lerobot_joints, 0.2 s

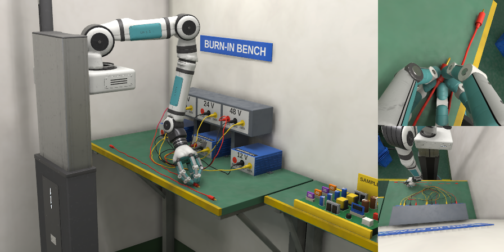R joints 20 76 116 64 -44 125, 330 -265 20, -7 -64 -77, -92 34 -20, 13, tips 0 -14 147, 14 -4 147, 8 12 147, -7 13 146, -13 -6 146. Torso joints 902. Base. Camera -895 -1759 752, 60 76 -25, 78 -62 1
{"j1.pos": 20.1, "j2.pos": 76.0, "j3.pos": 116.1, "j4.pos": 63.5, "j5.pos": -44.2, "j6.pos": 125.2, "grip.pos": 8, "thumb_x.pos": 0.0, "thumb_y.pos": -14.2, "thumb_z.pos": 146.9, "index_x.pos": 13.6, "index_y.pos": -4.5, "index_z.pos": 146.8, "middle_x.pos": 8.4, "middle_y.pos": 11.6, "middle_z.pos": 147.0, "ring_x.pos": -6.9, "ring_y.pos": 13.3, "ring_z.pos": 146.3, "little_x.pos": -13.3, "little_y.pos": -6.3, "little_z.pos": 146.3, "t1.pos": 901.8, "forward.pos": 0.0, "left.pos": 0.0, "turn_left.pos": 0.0}

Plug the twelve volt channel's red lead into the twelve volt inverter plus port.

{"j1.pos": 19.9, "j2.pos": 76.3, "j3.pos": 115.9, "j4.pos": 63.6, "j5.pos": -44.3, "j6.pos": 125.4, "grip.pos": 0, "thumb_x.pos": 0.0, "thumb_y.pos": -10.2, "thumb_z.pos": 143.9, "index_x.pos": 7.6, "index_y.pos": -2.5, "index_z.pos": 142.8, "middle_x.pos": 4.4, "middle_y.pos": 5.6, "middle_z.pos": 143.0, "ring_x.pos": -4.9, "ring_y.pos": 7.3, "ring_z.pos": 143.3, "little_x.pos": -7.3, "little_y.pos": -2.3, "little_z.pos": 143.3, "t1.pos": 901.7, "forward.pos": 0.2, "left.pos": 0.0, "turn_left.pos": 0.0}
